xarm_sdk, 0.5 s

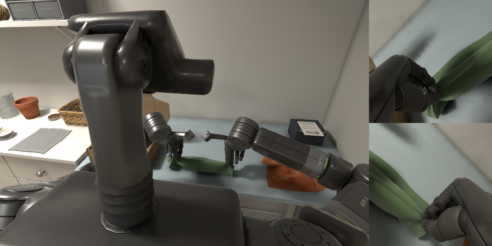R 496 -146 57, 0 0 -100, 100 9 0, 0, tips 14 37 124, 20 48 125, 4 47 125, -12 47 122, -27 49 109. L 501 53 56, 1 0 -100, -99 14 -1, 0, tips 17 -42 125, 22 -56 125, 4 -49 127, -12 -47 122, -27 -49 109. Base. Camera -103 -110 567, 85 18 -50, 18 -98 -4
right.set_servo_cartesian([496.4, -146.3, 56.7, 179.9, -0.2, 95.3])
right.set_gripper_position(0)
right.move_thumb(14.0, 36.6, 123.9)
right.move_index(19.9, 48.5, 124.8)
right.move_middle(4.1, 46.7, 125.0)
right.move_ring(-12.4, 46.6, 122.0)
right.move_little(-27.1, 49.2, 109.4)
left.set_servo_cartesian([500.7, 53.5, 55.7, -179.6, -0.2, -98.3])
left.set_gripper_position(0)
left.move_thumb(16.8, -42.3, 124.7)
left.move_index(21.7, -55.9, 125.3)
left.move_middle(4.3, -48.9, 126.6)
left.move_ring(-12.4, -47.2, 121.9)
left.move_little(-27.2, -49.1, 109.3)
base.move(0.0, 0.0, 0.0)

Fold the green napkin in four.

right.set_servo_cartesian([452.7, -145.1, 19.4, 180.1, -0.2, 95.3])
right.move_thumb(16.7, 50.2, 119.5)
right.move_index(19.5, 40.0, 121.3)
right.move_middle(4.7, 43.7, 123.7)
right.move_ring(-12.4, 46.6, 122.1)
right.move_little(-27.0, 49.1, 109.4)
left.set_servo_cartesian([457.2, 55.0, 18.4, -179.8, -0.1, -98.3])
left.move_thumb(16.6, -57.6, 118.6)
left.move_index(20.8, -48.1, 122.5)
left.move_middle(4.8, -42.3, 122.9)
left.move_little(-27.1, -49.1, 109.3)
